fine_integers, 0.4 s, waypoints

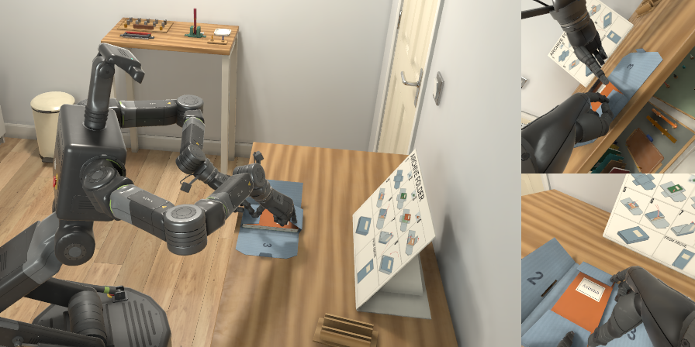R 558 -260 47, 2 35 -94, 93 -36 -11, 71, tips 15 -12 123, 16 105 124, 6 44 75, -10 40 66, -22 39 60. L 467 -151 11, 29 -1 -96, -76 60 -24, 0, tips 33 -78 95, 29 -110 122, 5 -40 64, -10 -38 59, -22 -38 55. Base. Camera 10 -1590 1098, 29 80 -53, 95 -32 5
55771,-25959,4722,-23603,-15796,-3164,7140,1488,-1195,12293,1564,10511,12395,615,4378,7470,-980,4017,6594,-2159,3930,5956,46683,-15052,1125,-12795,25771,-2009,0,3268,-7822,9466,2896,-11013,12152,519,-4015,6395,-970,-3796,5899,-2186,-3775,5472,0,0,0

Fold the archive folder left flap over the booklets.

54645,-25518,3448,-23889,-16188,-3798,7192,1564,-1135,12320,1464,10612,12395,631,4339,7389,-982,4017,6598,-2142,3931,5966,46723,-14979,434,-12823,25874,-1579,0,3295,-7775,9510,2897,-10413,12352,516,-3981,6388,-966,-3747,5975,-2177,-3730,5532,-23,1,1
